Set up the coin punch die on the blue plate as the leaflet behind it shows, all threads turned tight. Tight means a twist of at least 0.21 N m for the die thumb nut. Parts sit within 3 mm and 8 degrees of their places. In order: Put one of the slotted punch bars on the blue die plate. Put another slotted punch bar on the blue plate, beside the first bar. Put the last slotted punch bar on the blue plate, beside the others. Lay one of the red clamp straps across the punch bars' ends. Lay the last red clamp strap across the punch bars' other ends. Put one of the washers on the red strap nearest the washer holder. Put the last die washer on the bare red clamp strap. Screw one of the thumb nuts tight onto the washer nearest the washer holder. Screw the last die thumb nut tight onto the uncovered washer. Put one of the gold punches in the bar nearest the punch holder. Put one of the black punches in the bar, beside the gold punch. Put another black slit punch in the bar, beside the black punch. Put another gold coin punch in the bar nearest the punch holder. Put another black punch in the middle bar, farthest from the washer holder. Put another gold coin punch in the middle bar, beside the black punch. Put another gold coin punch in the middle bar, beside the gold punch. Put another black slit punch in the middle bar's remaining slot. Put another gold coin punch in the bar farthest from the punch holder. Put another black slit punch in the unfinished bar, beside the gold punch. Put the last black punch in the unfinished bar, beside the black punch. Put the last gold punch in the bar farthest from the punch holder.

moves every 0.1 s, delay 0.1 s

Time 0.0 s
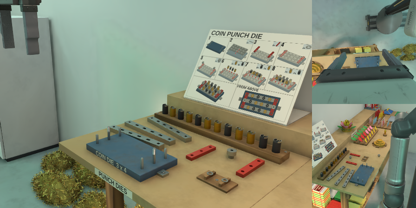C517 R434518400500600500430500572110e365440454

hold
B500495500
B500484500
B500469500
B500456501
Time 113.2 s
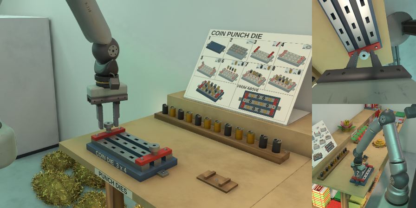C517 R464584469500600500412500452037e425451436

R500500500500447500500
R500500500500446500500
R500500500500446500500
R500500500500447500500
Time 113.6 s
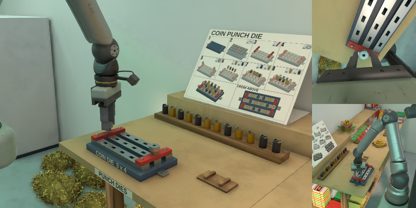C517 R464584469500600500485500401037e428452429

R500500500500446500500e510509478
R500500500500458500500
R500500500500481500500
R500500500500496500500
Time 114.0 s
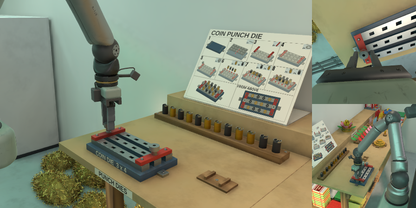C517 R464584469500600500550500413037e431456421

R500501500
hold
R500500500500500500463
hold
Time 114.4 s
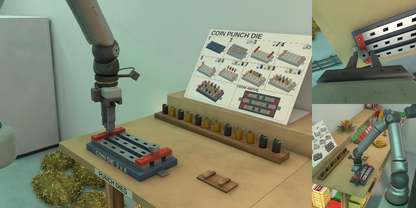C517 R464585469500600500551500414037e432456421

R500500500
hold
R500500500500513500500
R500500500500534500500
R500500500500549500500
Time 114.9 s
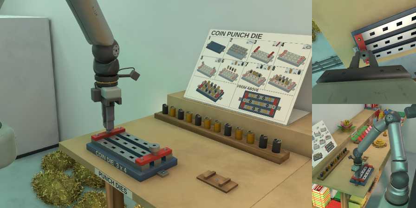C517 R464585469500600500544500410025e431456422

R500500500500553500500
R500500500500554500500
R500500499500554500500
R500500499500554500500
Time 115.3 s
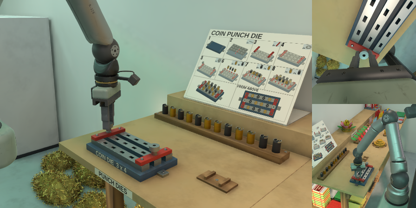C517 R464585469500600500469500405025e428453430

R500500499500554500500
R500500499500554500500
R500500499500553500500
R500500499500553500500
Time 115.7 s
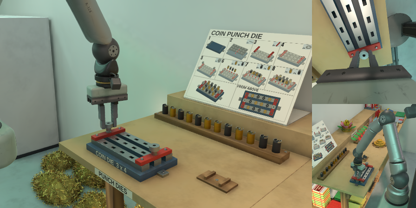C517 R464585469500600500414500449025e425451437

R500500499500554500500
R499500499500554500500
R499500499500554500500
R499500499500554500500
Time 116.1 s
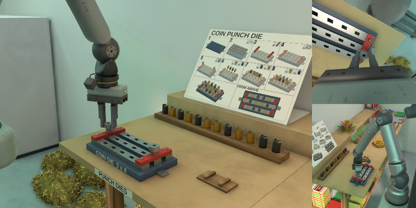C517 R464585469500600500407500538025e422450443

R499500499500554500500
R499500499500554500500
R499500499500553500500
R499500499500553500500
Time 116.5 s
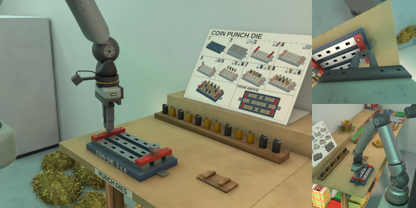C517 R464585469500600500465500594025e419449450

R499500499500554500500
R499500499500554500500
R499500499500554500500
R499500500500554500500
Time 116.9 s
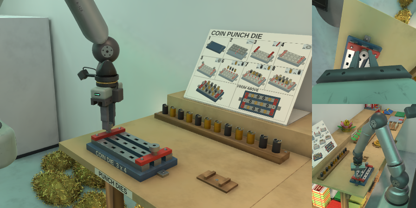C517 R464585469500600500535500594025e417450456

R499500500500553500500e496501510
R499500500500553500500
R499500500500554500500
R499500500500554500500
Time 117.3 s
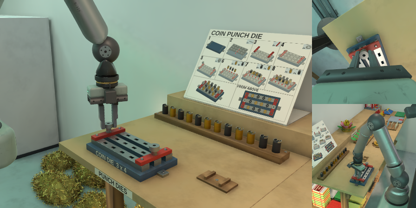C517 R464585469500600500592500539025e415450461

R499500500500554500500
R500500500500554500500
R500500500500554500500
R500500500500553500500
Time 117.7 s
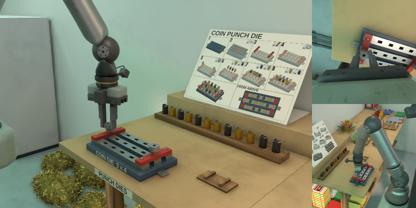C517 R464585469500600500586500449025e412452468

R500500500500553500500
R500500500500541500500
R500500499500520500500
hold
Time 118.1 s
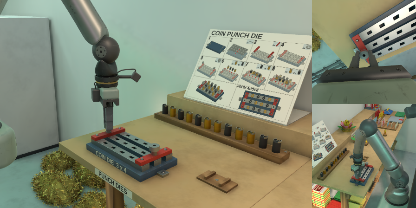C517 R464585469500600500529500404025e410454475

hold
R500500499500500500512
hold
R500500500
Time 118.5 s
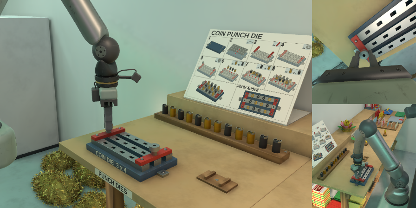C517 R464585469500600500524500403037e409454476

hold
R500500500500496500500
R500500500500477500500
R500500500500456500500
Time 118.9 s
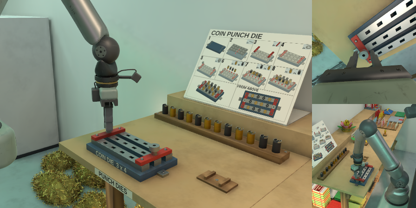C517 R464585469500600500531500405037e409454475

R500500500500447500500
R500500500500447500500
R500500500500447500500
R500500500500446500500
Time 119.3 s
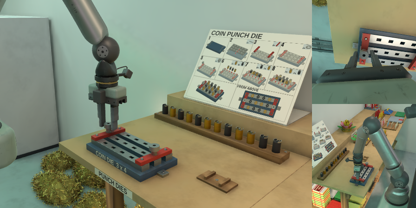C517 R464585469500600500584500446037e412452469

R500500500500446500500
R500500500500446500500
R500500500500447500500
R500500500500447500500
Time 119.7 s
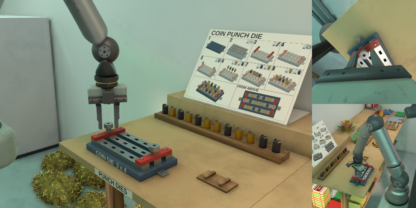C517 R464585469500600500594500535037e415450462

R500499500500446500500
R500500500500446501500
R500500500500447501500
R500500500500447500500
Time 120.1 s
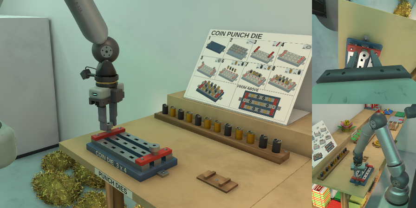C517 R464585469500600500548500588037e417450456

R500500500500446500500
R500500500500446500500
R500500500500447500500
R499500500500447500500e507501483
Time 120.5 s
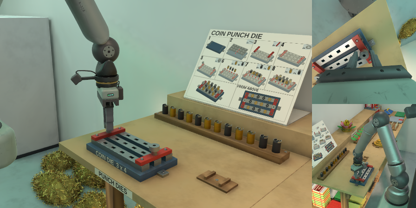C517 R464585469500600500468500595037e419449450

R500500500500446500500
R500500499500446500500
R500500500500446500500
R500500500500447500500
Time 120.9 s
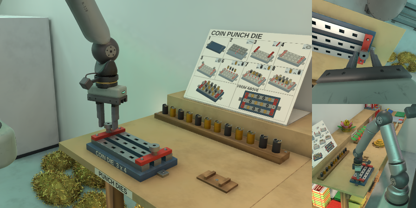C517 R464585469500600500405500532037e422450443

R500500500500447500500
R500500500500446500500
R500500500500446500500
R500500500500447500500
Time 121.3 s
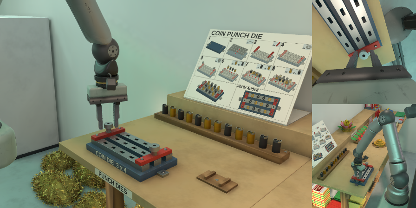C517 R464585469500600500412500452037e425451437

R500500500500447500500
R500500500500446500500
R500501500500446500500
R500500500500447500500
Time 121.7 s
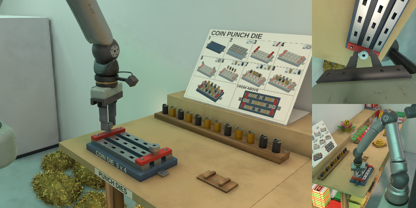C517 R464585469500600500465500406037e428452430

R500500500500447500500
R500500500500450500500
R500500500500469500500
R500500500
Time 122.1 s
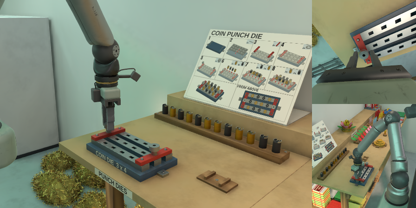C517 R464585469500600500542500409037e432456422

R500500501501499500500
hold
R499500500500500500500
R499501500500500500463
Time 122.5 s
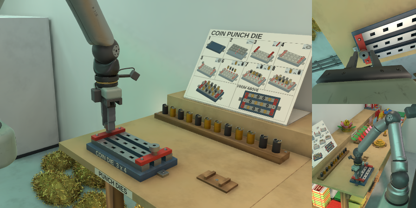C517 R464585469500600500551500414037e432456421

hold
hold
hold
R500500500500504500500
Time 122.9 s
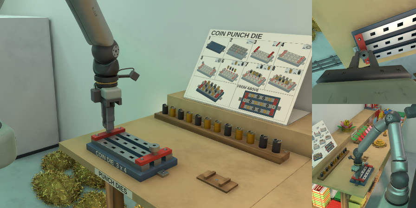C517 R464585469500600500551500414027e432456421

R500500500500523500500
R500500500500543500500
R500500500500552500500
R500500500500553500500
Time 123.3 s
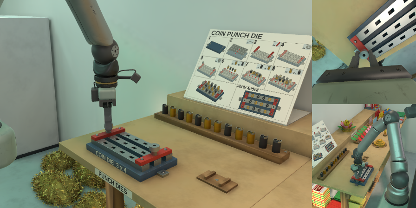C517 R464585469500600500519500402027e430454425

R500500499500554500500
R500500499500554501500
R500500499500554501500
R500500499500554500500
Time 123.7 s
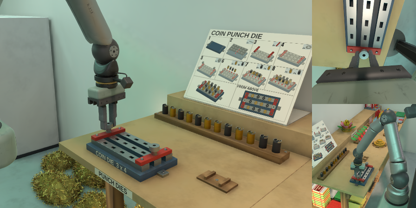C517 R464585469500600501434500425027e427452433

R500500499499554500500
R500500499499554500500
R500500498500554500500
R499500498500554500500
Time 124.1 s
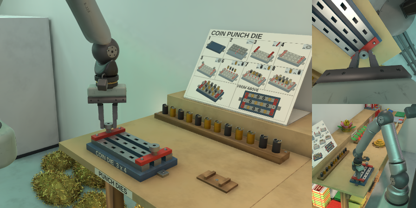C517 R464585469500600500400500498027e424450440

R499500498500554501500
R499500499500554501500
R500500500499553500500
R500500500499553500500
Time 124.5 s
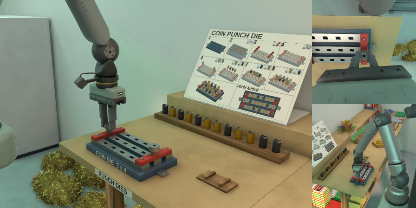C517 R464585469500600501423500564025e421450446

R500500500500554500500
R500500500500554500500
R500500500500554500500e496500510
R500500499500553500500
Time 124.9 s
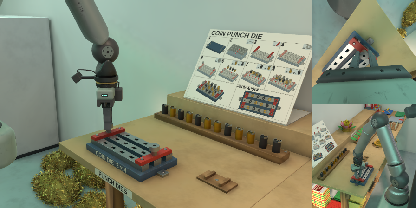C517 R464585469500600500505500600025e419450452

R500500499500553500500
R500500499500554500500
R500500499500554500500
R500500499500554500500
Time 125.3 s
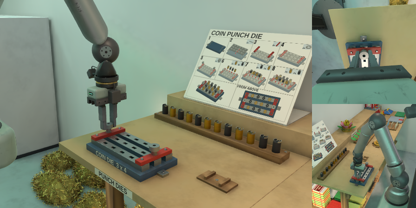C517 R464585469500600500569500572025e417450457

R500500499500554500500
R500500498500554500500
R500500498500554500500
R499500498500554500500
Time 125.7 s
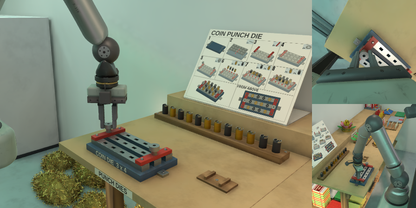C517 R464585469500600500600500498025e414451464

R499500498500554500500
R499500498500554500500
R499500498500554500500
R499500499500550500500
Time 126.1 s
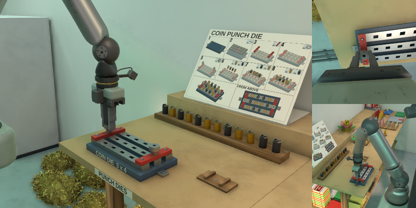C517 R464585469500600500567500426025e411453471

R499500499500531500500
hold
R499500499500501500500
hold
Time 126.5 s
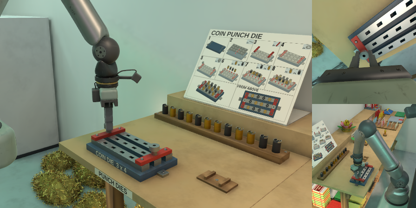C517 R464585469500600500525500403025e409455476

R499500499500500500512
hold
hold
hold
R499500500500496500500
